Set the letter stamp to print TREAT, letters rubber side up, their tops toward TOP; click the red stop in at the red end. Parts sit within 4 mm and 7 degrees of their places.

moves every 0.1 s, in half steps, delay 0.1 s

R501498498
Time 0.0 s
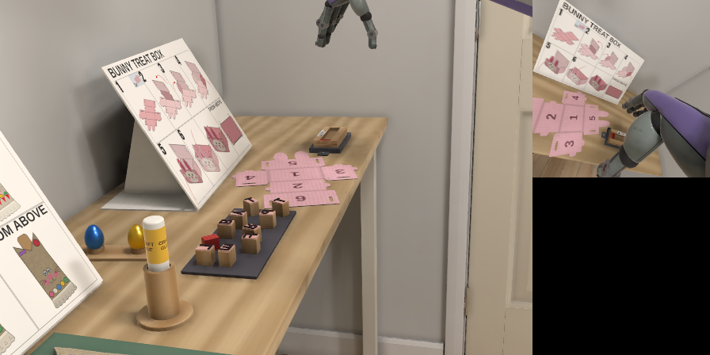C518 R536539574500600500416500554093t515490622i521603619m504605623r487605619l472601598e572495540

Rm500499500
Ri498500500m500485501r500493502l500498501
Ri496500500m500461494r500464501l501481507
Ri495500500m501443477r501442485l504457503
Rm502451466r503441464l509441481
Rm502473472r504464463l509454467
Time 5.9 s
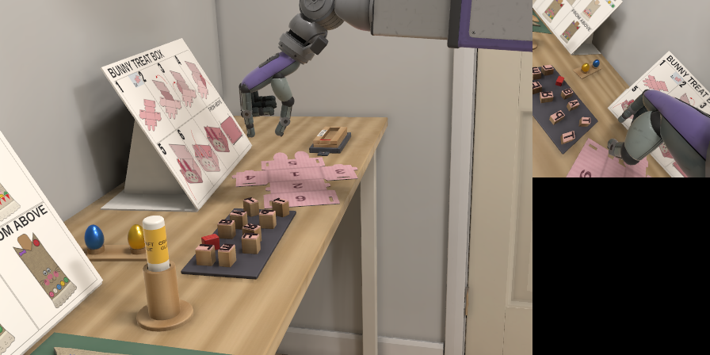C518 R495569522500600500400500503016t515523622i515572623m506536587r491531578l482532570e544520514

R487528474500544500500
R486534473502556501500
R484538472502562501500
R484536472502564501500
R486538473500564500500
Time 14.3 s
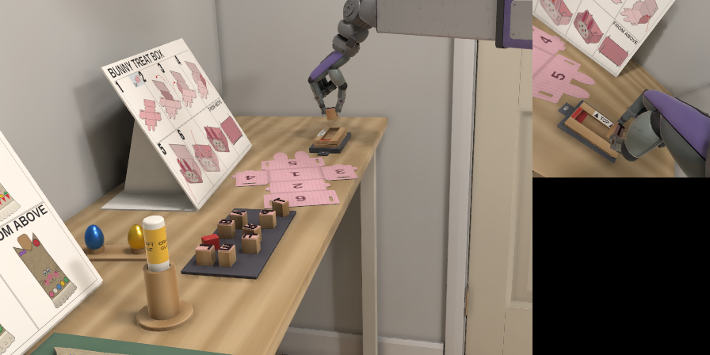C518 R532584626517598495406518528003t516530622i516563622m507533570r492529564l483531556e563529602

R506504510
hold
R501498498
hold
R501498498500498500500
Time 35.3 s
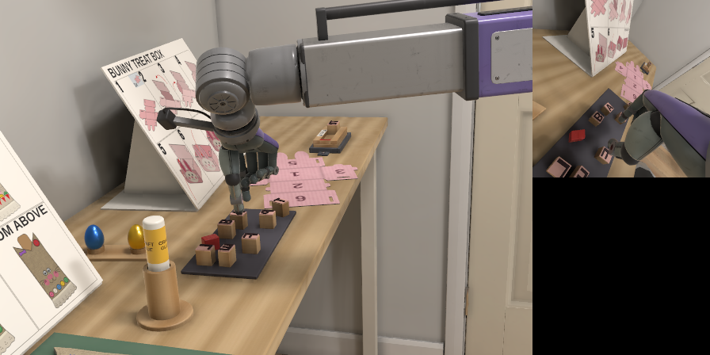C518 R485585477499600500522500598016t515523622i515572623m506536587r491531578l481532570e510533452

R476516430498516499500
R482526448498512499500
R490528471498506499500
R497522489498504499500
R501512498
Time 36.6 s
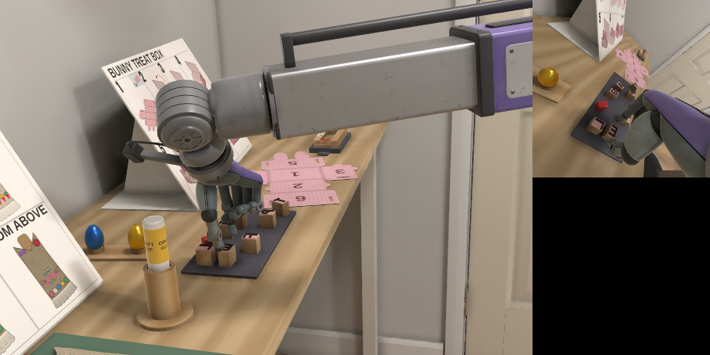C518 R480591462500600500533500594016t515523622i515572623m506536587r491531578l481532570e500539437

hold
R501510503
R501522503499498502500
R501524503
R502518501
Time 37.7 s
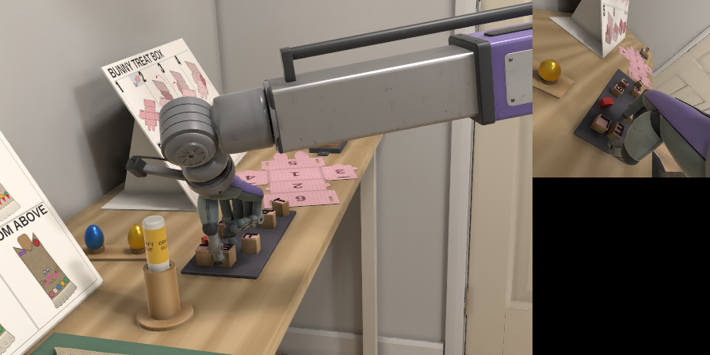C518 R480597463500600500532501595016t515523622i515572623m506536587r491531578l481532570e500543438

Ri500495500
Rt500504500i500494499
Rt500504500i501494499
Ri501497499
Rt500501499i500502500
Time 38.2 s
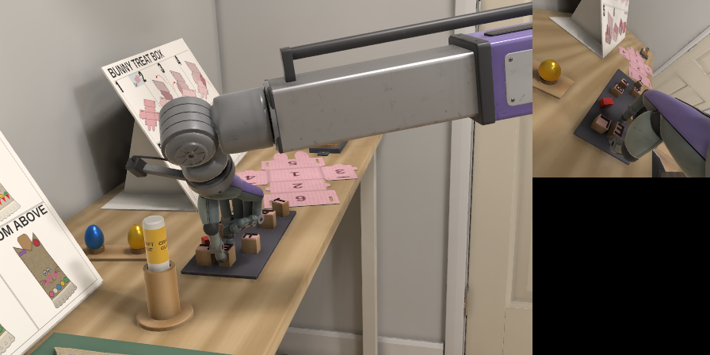C518 R480597463500600500532501595008t515528622i516565622m506536587r491531578l481532570e500543438

Rt500506498i500497500m500499498r500499497l501500499
Rt501511496i501490498m500498496r500499496l502499496
Rt501511497i502488498m500498496r500499496
R502494501t501511497i502487497m500498496r500499496l502499496
R502478501m500498496r500499496l501499496
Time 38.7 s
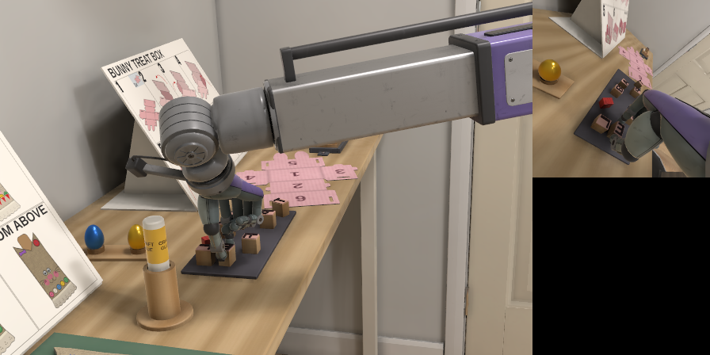C518 R480597463500600500532501595004t515531621i516565623m506534583r491530575l483531566e500543438

R503458502m500498496r500499496l501499496
R506440513500496500500m500499496r500499496l501500496
R512436530500490500500i501489498m500499496r500499496l501500497
R524452565497484501500m500499496r500499496l501500497
R536478600497476501500m500499496r500499496
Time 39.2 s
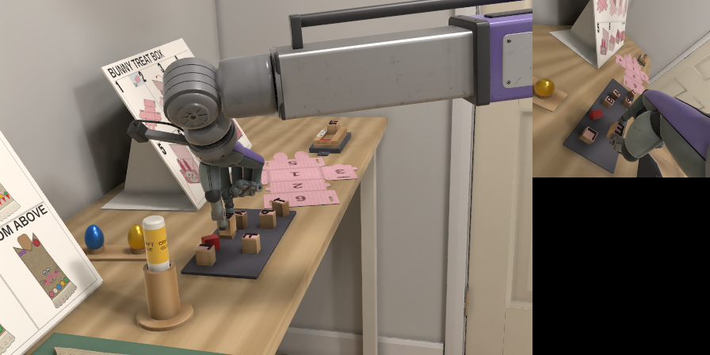C518 R481584467500600499528501596003t515530621i515565623m507532577r492529569l484530560e502534440

R543492623497470501500t502512496m500500496r500500496l500500498
R544498626497468501500
R546498627497466501500
R545498629497464501500m500500497r500500497l500501500
R545498629497462501500
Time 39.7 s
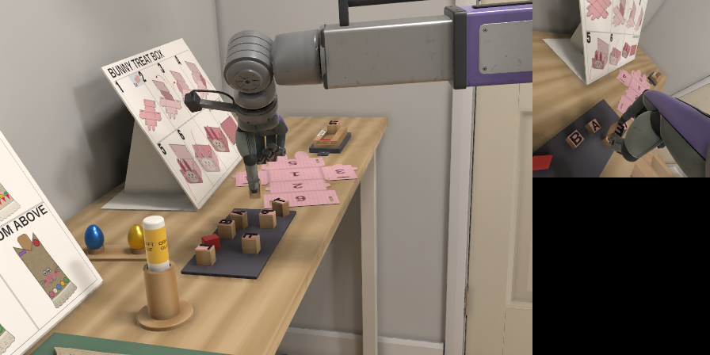C518 R491583499501600495500505600003t516530622i516564622m507532572r492528566l483530557e518531467

R544500626497460501500
R544500626497458501500
R544500626497458501500
R543498628497458501500
R544498626497458501500
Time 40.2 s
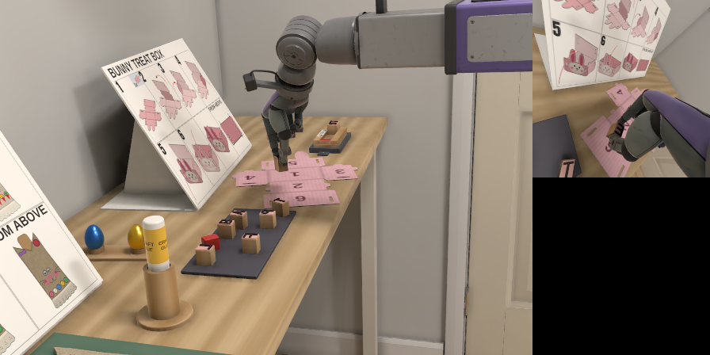C518 R502583532504600492464509593003t516530622i516564622m507532570r492528565l483531556e535530498

R544498626497456501500
R543500628498456499500
R542498625497460498500
R542498625497460498500
R544498626498460499500
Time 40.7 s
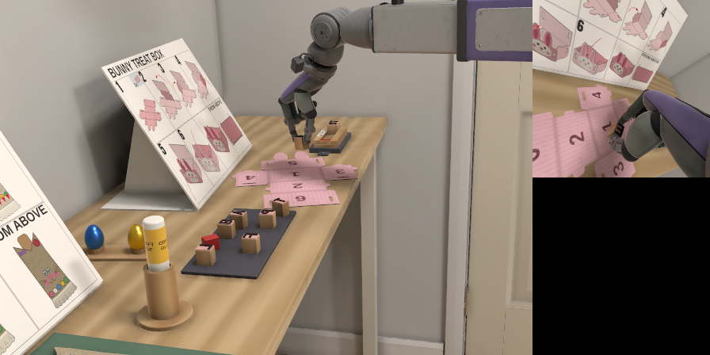C518 R512583565509599490432513572003t516530622i516564622m507532570r492528565l483531556e548529532

R542498625499462497500
R544498626499462497500
R543498623499464497500
R541498619499468497500
R540498614499474497500
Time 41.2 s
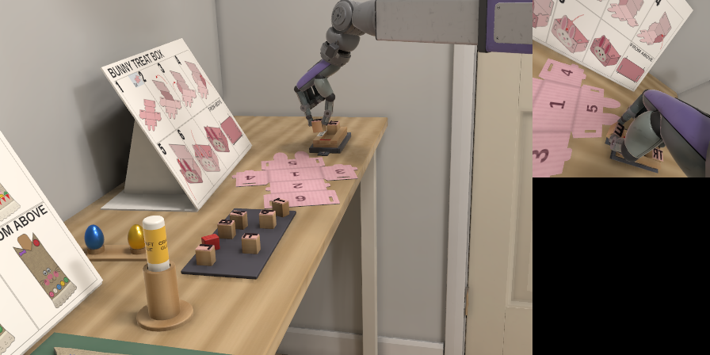C518 R523583597514599493412516545003t516530622i516564622m507532570r492528565l483531556e556529568

R535500598501478498500
R531502581501482498500
R523514560500488500500
R513526540500492500500
R508528521
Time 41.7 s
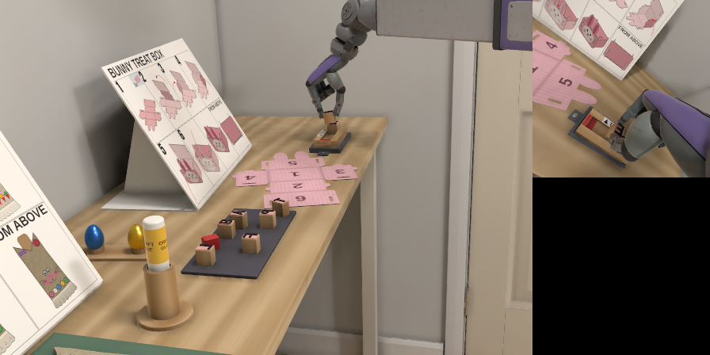C518 R530585619516599494406517530003t516530622i516564622m507532570r492528565l483531556e562530595

R503522506
R503512499
hold
hold
hold
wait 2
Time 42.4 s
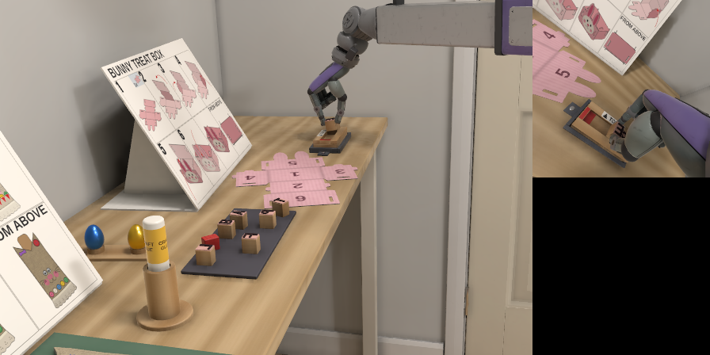C518 R531590621517598495406517529003t516530622i516564622m507532570r492528565l483531556e562534598

R500496496
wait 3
R501498498
R501502498499498502500
R501508498500498504500
R501508498500500504500
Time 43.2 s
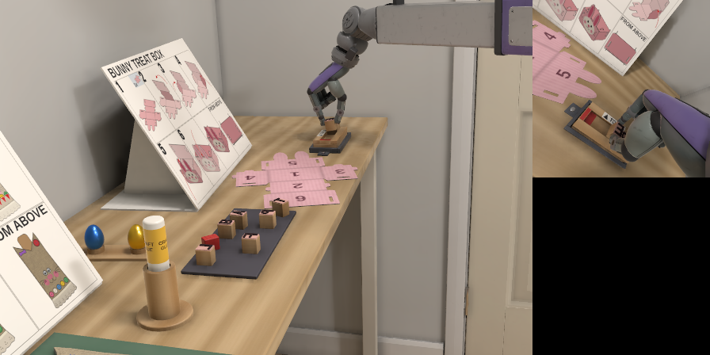C518 R530590621516599495406517528003t516530622i516564622m507532570r492528565l483531556e562534598

R499504502500500504500
R496502502500500507500t500512496
R501504503504500514500
R509506501508500518500
R512506500508500521500
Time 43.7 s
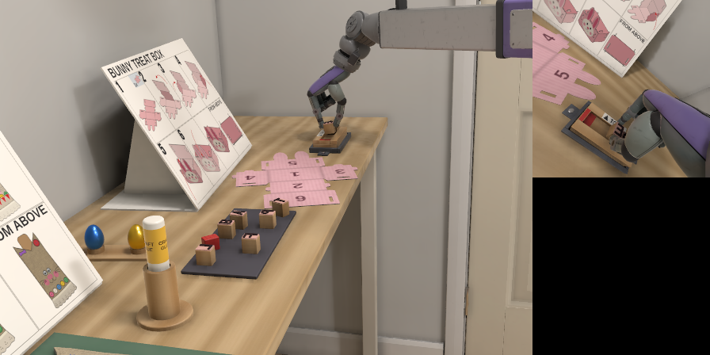C518 R530592622510599495405511528004t515529622i516563622m507532570r492528565l483531556e565537598

R512506500505500519500
R508502502503500511500
R505500503
hold
R503500499
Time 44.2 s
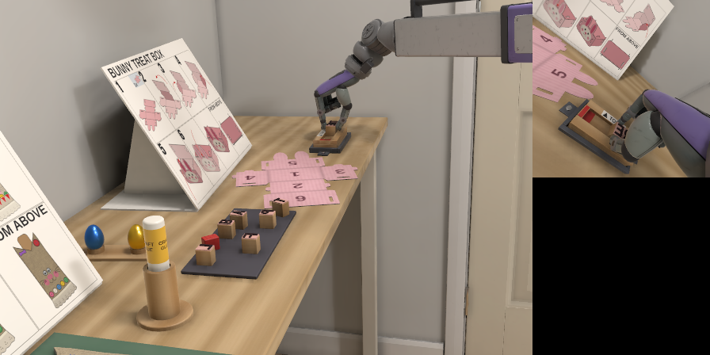C518 R531593622497600499404498528004t515529622i516563622m507532570r492528565l483531556e572541596

hold
hold
R501498498t501510498i501494499
Rt500503500i500498500r500500499
Rt500499500i500501500r500500501
R501498498r499500500
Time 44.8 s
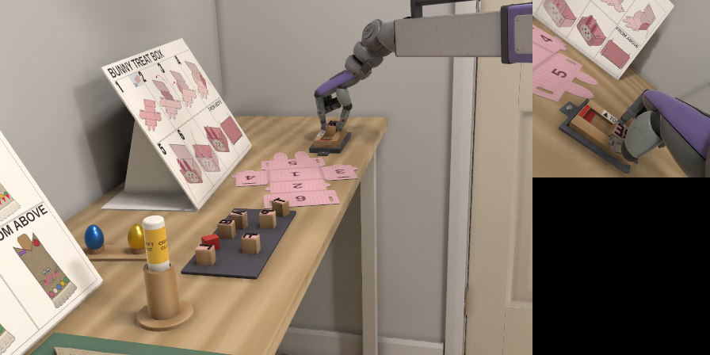C518 R531593622498600499404498528005t515528622i516564622m507532570r492528565l483531556e572541596

Rt500499499r500500499
Ri500501500r500500499
Rt500497500i499503500
Rt500494500i499509500m500500505r500500503l500500502
Rm500502511r500500505l500500508
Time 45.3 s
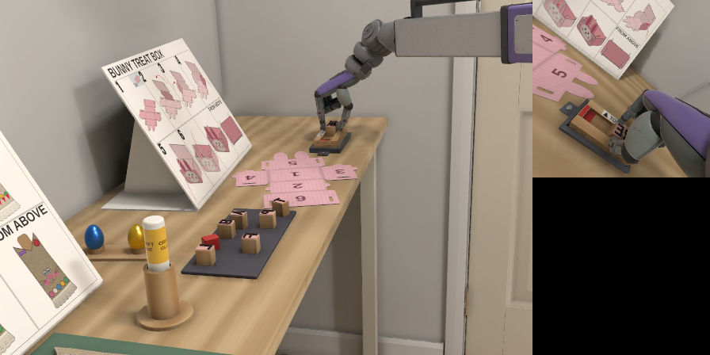C518 R531593622498600499404498528009t515525621i515566623m507532570r492528565l483531557e572541596

Rt500498500i500505500m500503508r500502509l500499508
Ri500501500m500501504l500500505
Rm500501503r500501503l500500502
Rm500501503r499501504l500502506
Rm499502504
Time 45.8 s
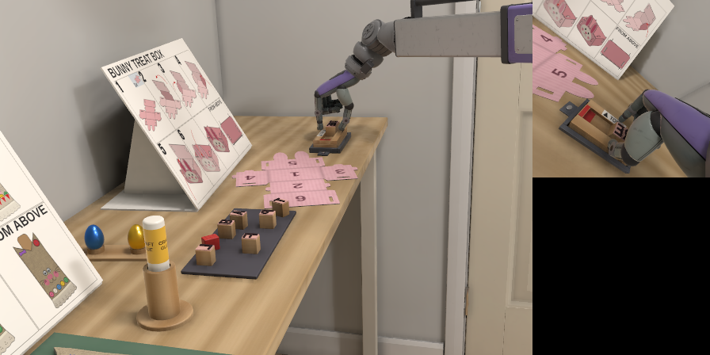C518 R531593622498600499404498528017t515522621i515573623m507534581r492530574l483531565e572541596

hold
Rm500501503
R501494498
R501476498m500501502l500500501
R500460493m500500502
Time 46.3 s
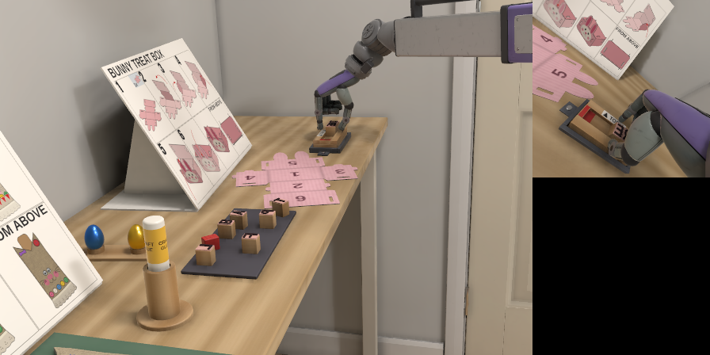C518 R531593622498600499404498528017t515522621i515573623m507536585r491531578l482532570e572541596

R489454468
R475462436
R464478404500502500500
R456490386
R453496379500502500500
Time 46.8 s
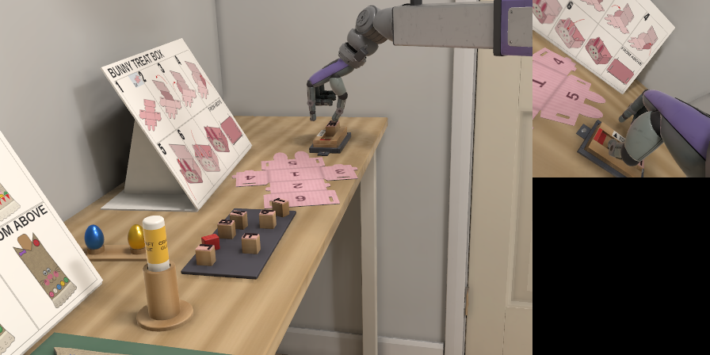C518 R526585607498600500404498529017t515522621i515573623m506536587r491531578l482532570e568534584

R450498375500504500500
R451498378
R451498378500502500500
R452498377498504499500
R452498377498504499500
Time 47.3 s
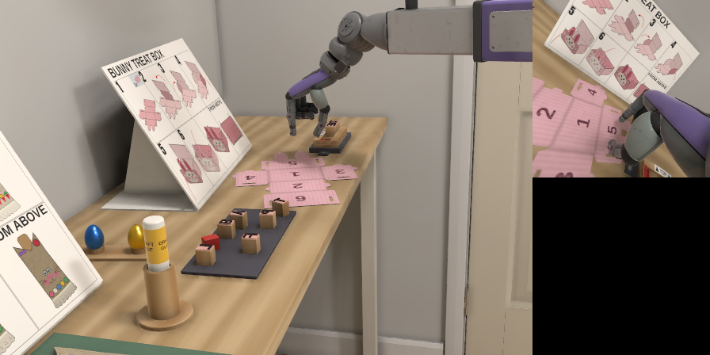C518 R513584575498600500405498532017t515522621i515573623m506536587r491531578l482532570e559533554

R452498377
R451498378500502500500
R450498375500504500500
R451498378498504499500
R453500379498502499500
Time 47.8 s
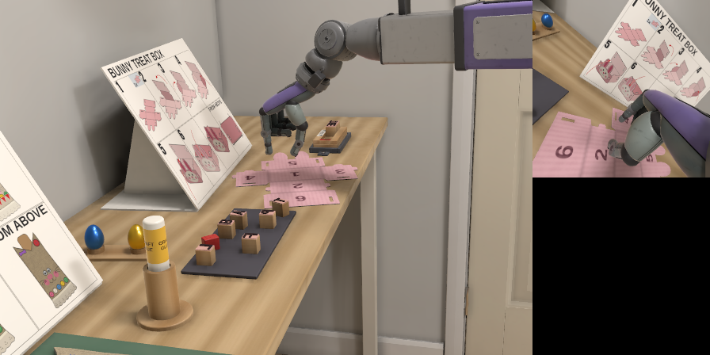C518 R500584542499600501406499535017t515522621i515573623m506536587r491531578l482532570e549533524

R453498379500502500500
R455498380500502500500
R455498383500502500500
R457500391497502501500
R464504407497502501500
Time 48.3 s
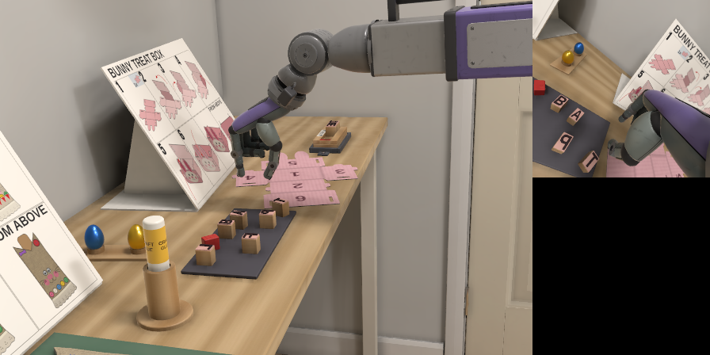C518 R488584511500600501407500538017t515522621i515573623m506536587r491531578l482532570e540533497

R474514429
R483524450500500500500
R490528473
R495524488
R501512498
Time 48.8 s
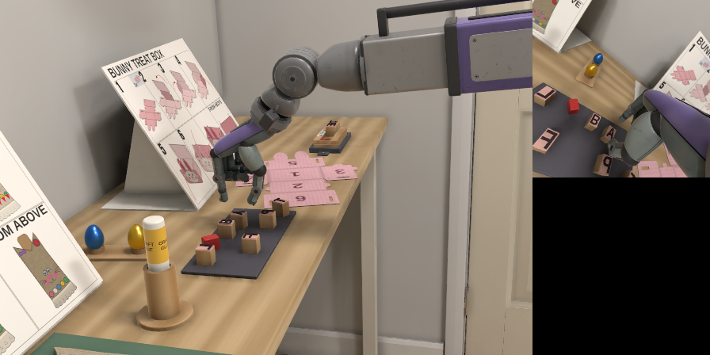C518 R483590496500600501408500538017t515522621i515573623m506536587r491531578l482532570e534537482

hold
hold
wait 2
R502498504
hold
hold
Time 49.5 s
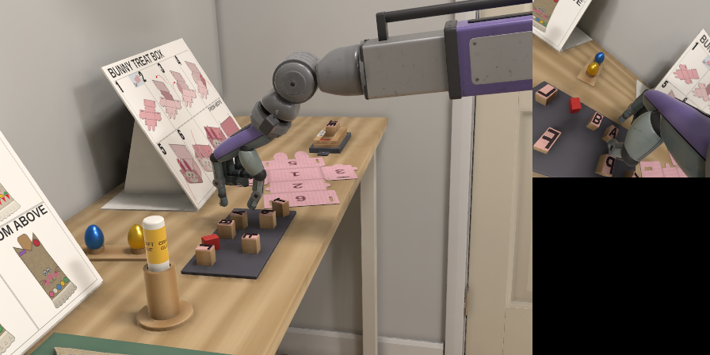C518 R483591496500600500408500538017t515522621i515573623m506536587r491531578l482532570e534538482

hold
R502504501500504500500t500503501i500497500
R502508504t501503500i501493500m500500499r500500499
R502514504t500502500i500498500m500501500
R503518502
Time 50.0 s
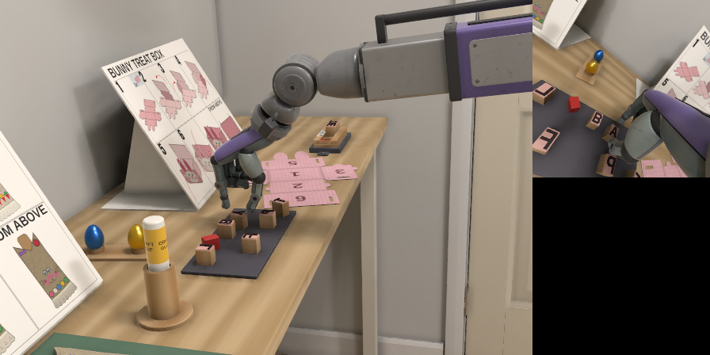C518 R483592497500600500408500540013t515525622i515568623m506536587r491531578l482532570e534539482

R503518499
R503516499
R502510501m500499500
hold
hold
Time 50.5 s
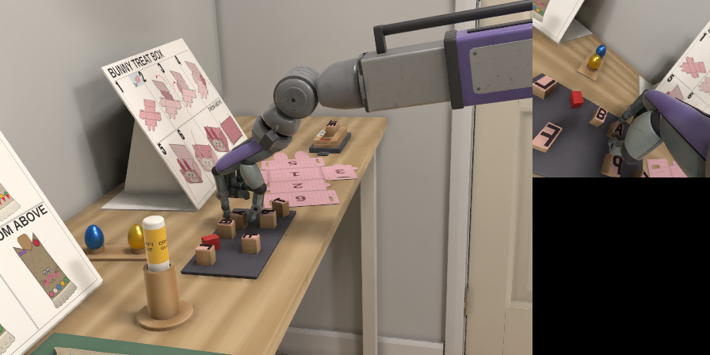C518 R483597497500600500408500540013t515525622i515570623m506536587r491531578l482532570e534543482

hold
Rt500503500i501494499
Rt500504500i501493499
Rt500504500
Rt500504500i499500500
Rt500504499i500501500m500500499
Rt501508497i501494499m500499496r500499496l501500498
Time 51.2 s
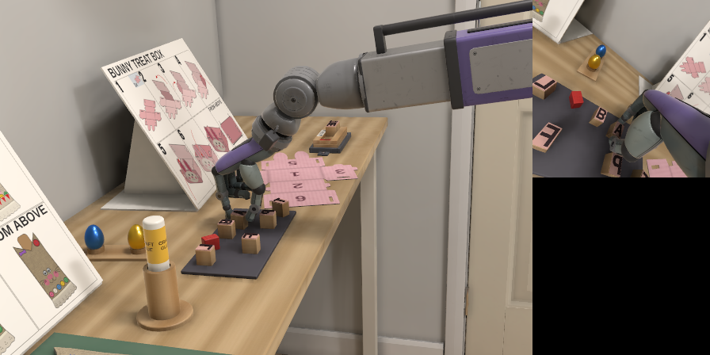C518 R483597497500600500408500540008t515528622i515565622m506536587r491531578l482532570e534543482

Rt501511496i502488497m500498496l501499496
Rt501509497m500498496r500499496l502499496
R502488501t501510497i502488497m500498496r500499496l502499496
R502470501m500498496r500499496l501500496
R504450505m500499496r500499496l501499496
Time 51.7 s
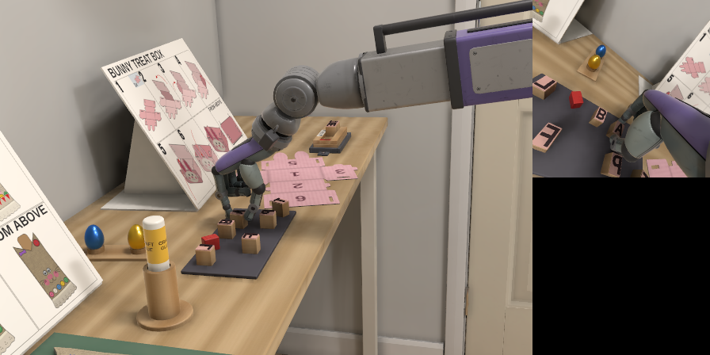C518 R483596497500600500408500540004t515530621i516564622m507534582r491530574l483531565e534542482

R507436511498500499500m500499496r500499496l501499496
R515440537i501490498m500499496r500499496
R532462572498498499500m500499496r500499496l500500498
R544484603498498496500i501489498m500499496r500499496
R547492616498498496500
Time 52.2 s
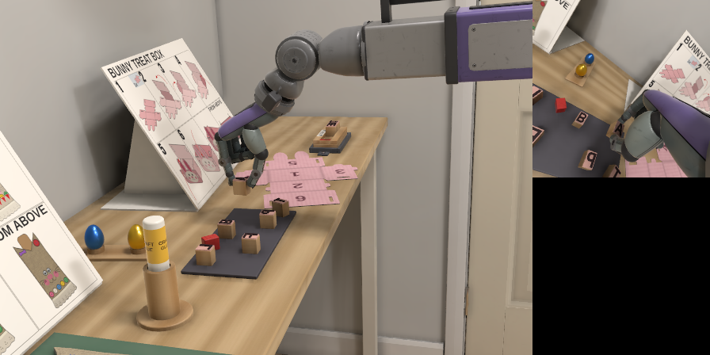C518 R486584504501600500408501539003t515530621i516565622m507532575r492528569l484530559e536532489

R548498619499498495500t501511497m500500497r500500497l500501499
R550498620499496495500t501512497i502488497r500500497
R549498617499496495500
R549498617499498495500m500501498r500501497
R549500617499498495500
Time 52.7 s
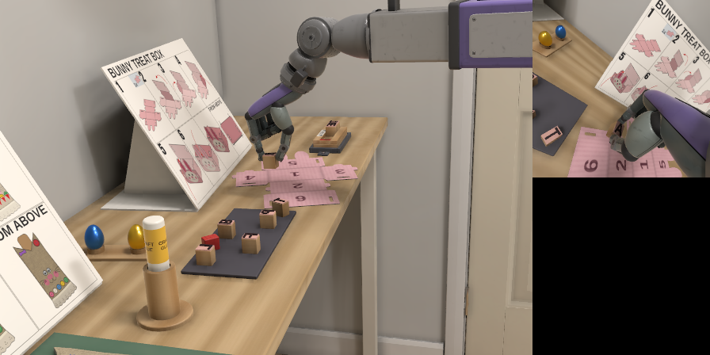C518 R497583535505600497407506537003t515530622i516564622m507532571r492528566l483531557e543530516

R548498619499496495500
R549498617499496495500
R551498618500498496500
R548498615500498496500
R549498617499496495500
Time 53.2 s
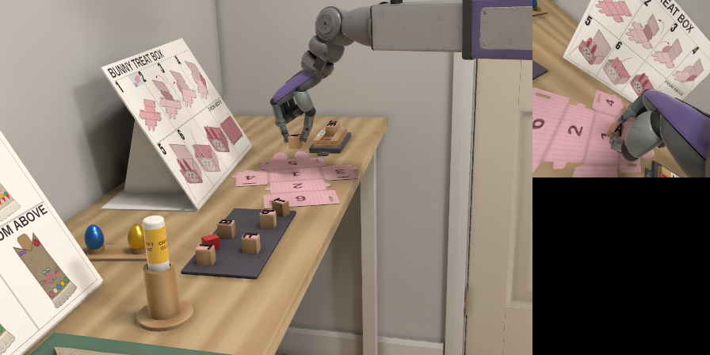C518 R510583566510599496406511534003t515530622i516564622m507533570r492528565l483531556e550529545

R549498617499496495500
R547496616500498496500
R546496611500498496500
R543498604500498496500
R539500591500498496500
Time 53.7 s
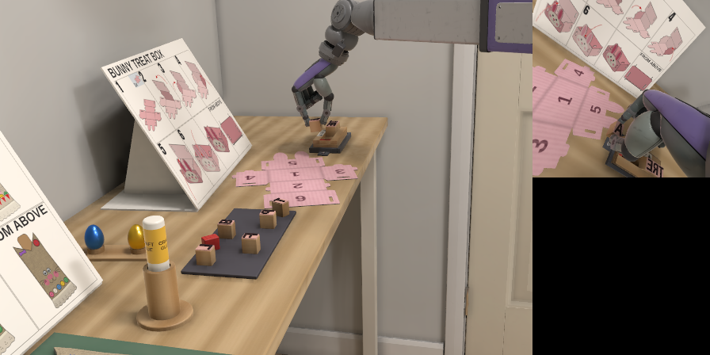C518 R522583597514599494406515531003t515530622i516564622m507533570r492528565l483531556e557529574

R534502580
R526510562
R520522542501500498500
R512528523
R507526509
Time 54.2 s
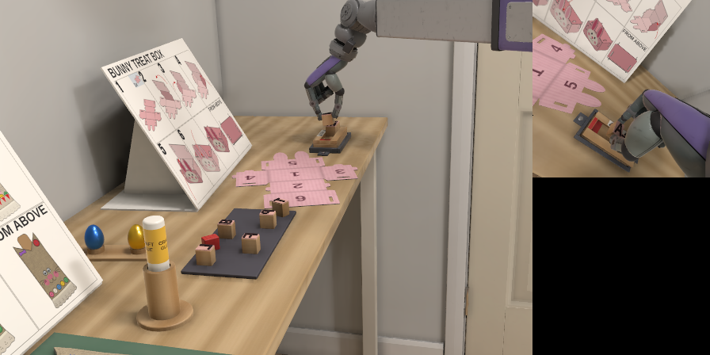C518 R529586616516598494406517530003t515530622i516564622m507533570r492528565l483531556e561531593

R502516501
R501504498
hold
hold
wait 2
R500498496
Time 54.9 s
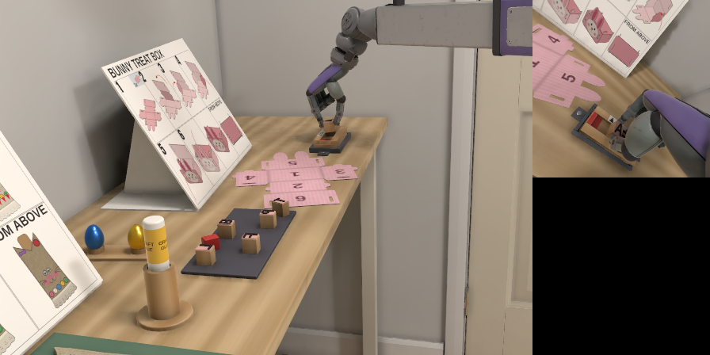C518 R530590617517598495406518530003t515530622i516564622m507533570r492528565l483531556e561534594

hold
hold
hold
R501500498
R501504498500498500500
R499508497
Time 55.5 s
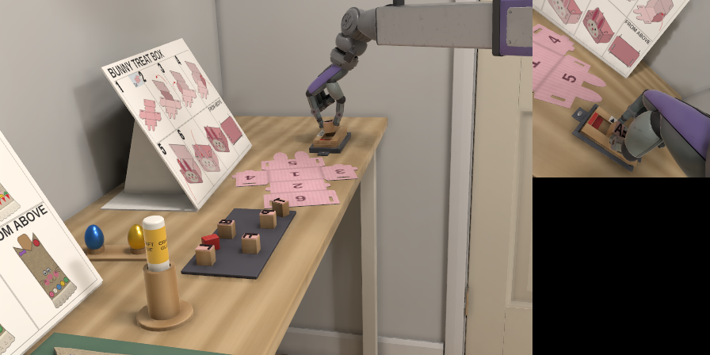C518 R529590617517598495406518530003t515530622i516564622m507533570r492528565l483531556e561534593

R498506499501498503500
R495504501
R498502503504500509500
R503504502506500517500
R509506501506500522500
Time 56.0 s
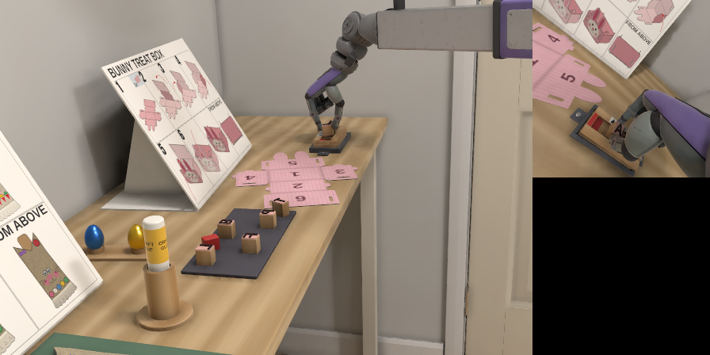C518 R529592617512599496405513529004t516530622i516564622m507533570r492528565l483531556e562536593

R511506502507500520500
R511504502505500515500
R506502501
hold
R502500501
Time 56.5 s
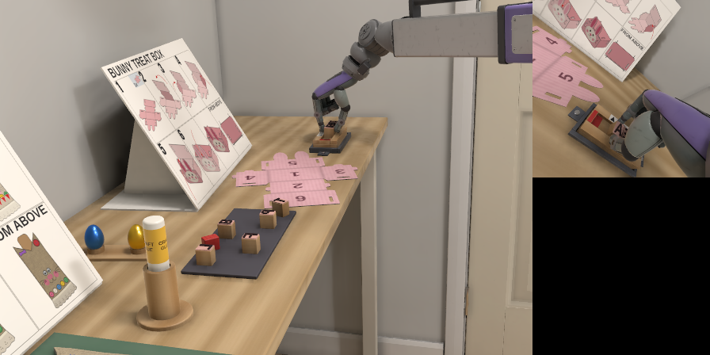C518 R530593618500600500404500529004t515530622i516564622m507533570r492528565l483531556e570541592

R503498499
hold
Ri501489498
R501498498t501506498i501495499r500500499
R499498497t500499500i500499500r500500501l500500501
